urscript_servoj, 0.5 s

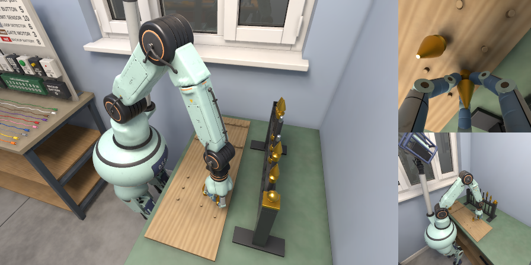R joints 17 32 122 5 21 -24, 382 -123 46, 0 0 -100, 100 4 0, 15, tips 0 -14 147, 14 8 147, -14 8 147. Torso joints 304. Base. Camera 488 -555 787, -27 70 -67, 95 32 -5
servoj([0.2994, 0.5542, 2.1265, 0.0836, 0.3641, -0.4160])
rq_move(228)
set_thumb([0.000, -0.014, 0.147])
set_index([0.014, 0.008, 0.147])
set_middle([-0.014, 0.008, 0.147])
set_torso([0.304])
set_base([0.000, 0.000, 0.0000])

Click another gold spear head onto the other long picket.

servoj([0.2993, 0.5552, 2.1262, 0.0843, 0.3638, -0.4168])
rq_move(255)
set_thumb([0.000, -0.001, 0.140])
set_index([0.001, 0.000, 0.138])
set_middle([0.002, -0.001, 0.138])
